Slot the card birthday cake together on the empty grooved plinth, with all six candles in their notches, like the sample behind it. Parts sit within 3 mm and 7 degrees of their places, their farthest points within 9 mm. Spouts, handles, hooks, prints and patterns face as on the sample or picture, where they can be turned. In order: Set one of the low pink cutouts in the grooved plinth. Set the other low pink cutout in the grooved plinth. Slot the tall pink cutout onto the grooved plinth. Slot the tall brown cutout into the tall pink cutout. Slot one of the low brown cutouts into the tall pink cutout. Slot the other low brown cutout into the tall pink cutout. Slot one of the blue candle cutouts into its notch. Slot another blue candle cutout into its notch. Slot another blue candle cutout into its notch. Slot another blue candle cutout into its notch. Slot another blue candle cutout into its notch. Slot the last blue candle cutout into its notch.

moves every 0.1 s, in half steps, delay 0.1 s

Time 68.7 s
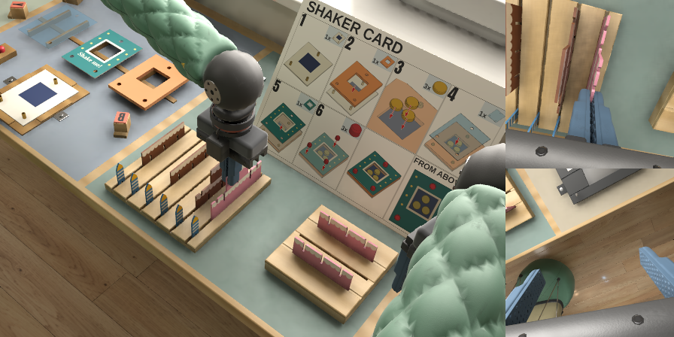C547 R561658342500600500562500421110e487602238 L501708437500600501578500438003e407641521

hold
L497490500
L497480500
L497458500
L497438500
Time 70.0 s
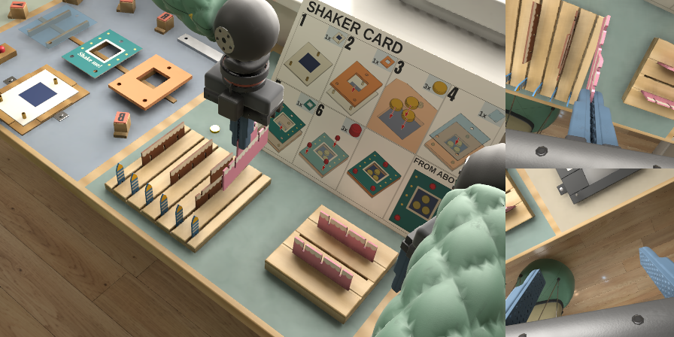C547 R560658342500600500562500421110e487602238 L505683434500600500585500448003e408628516

L534496474500464500500
L535496477500464497500
L533496475500464497500
L534496474500464500500
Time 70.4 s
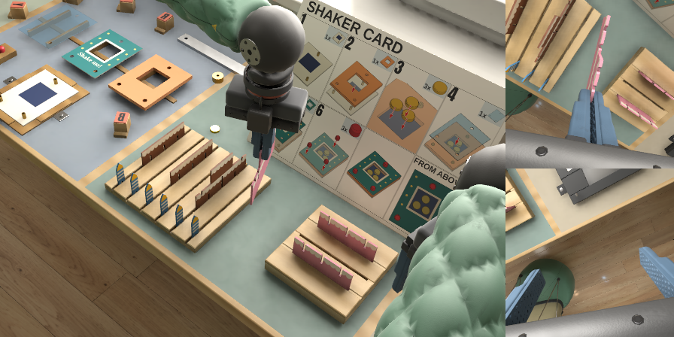C547 R561658342500600500562500421110e487602238 L514683428500600500597500476003e415626509

L536496475500464500500
L536498475501464498500e538498456
L534498474501464498500e537496455
L534496474501464498500e538498454
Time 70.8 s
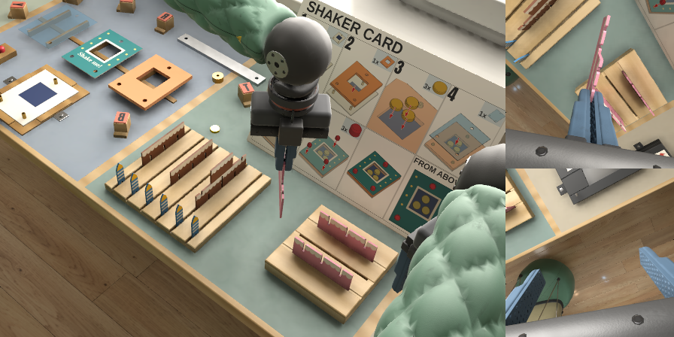C547 R561658342500600500562500421110e487602238 L523683422500600501600500503003e422625501

L533496475500464500500e537504455
L535496477498464499500e537506455
L536498475500466497500
L534496474501466498500
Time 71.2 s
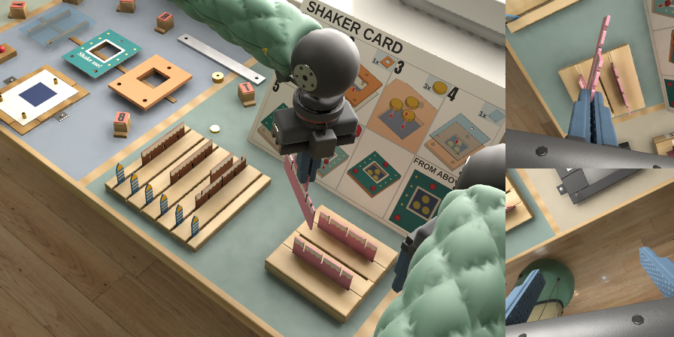C547 R561658342500600500562500421110e487601238 L531683417500600500595500531003e428623493

L534496474500464500500
L534498474500464500500
L533506475501466498500
L533510475501466498500
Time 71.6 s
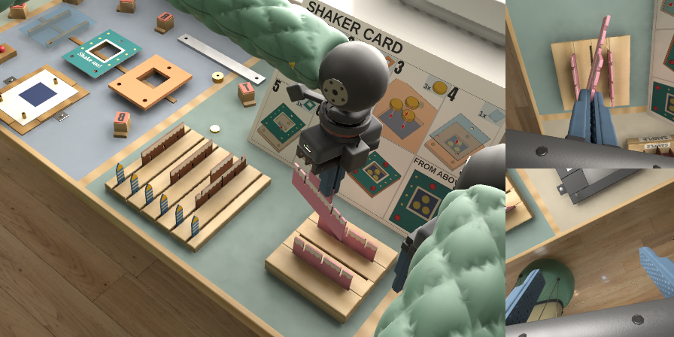C547 R561658342500600500562500421110e487601238 L539684410499600501583500555003e434622484

L531514478500468500500
L528516482500470500500
L520514485500478497500
L512510489500484497500
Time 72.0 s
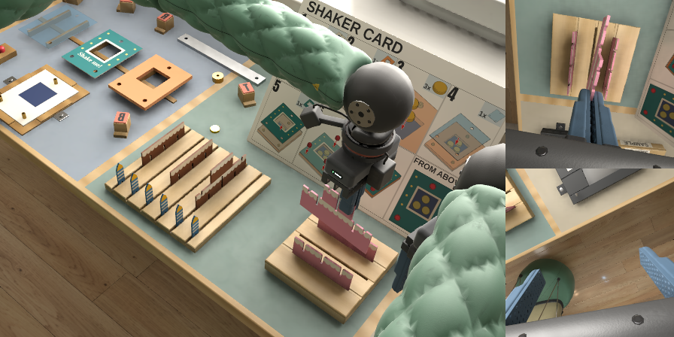C547 R561658342500600500562500421110e487601238 L546687406499600501570500572003e440624475

L505504494500490500500
L501500498
hold
L497498500
